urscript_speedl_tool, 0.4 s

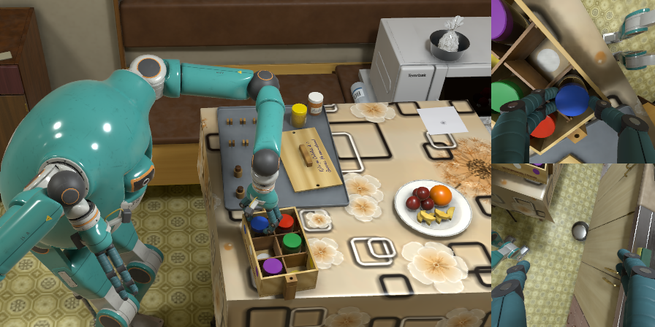R -227 1158 858, 37 92 -14, 36 -28 -89, 126, tips 0 -75 146, 12 74 147, -12 74 147. L 87 1407 1219, -2 100 1, -84 -2 54, 42, tips 0 30 145, 12 -29 146, -12 -29 146. Base. Camera 2241, 2 70 72, 100 -3 0

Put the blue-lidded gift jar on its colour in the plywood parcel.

speedl(in_tool([0.000, 0.000, 0.000, 0.00, 0.00, 0.00]), a=5) # right
rq_move(0) # right
set_thumb([0.000, 0.000, 0.000]) # right
set_index([0.000, 0.000, 0.000]) # right
set_middle([0.000, 0.000, 0.000]) # right
speedl(in_tool([0.002, 0.000, 0.001, 0.00, 0.00, 0.00]), a=5) # left
rq_move(163) # left
set_thumb([0.000, 0.073, 0.024]) # left
set_index([0.000, -0.056, 0.015]) # left
set_middle([0.000, -0.060, 0.017]) # left
set_base([0.000, 0.000, 0.000])
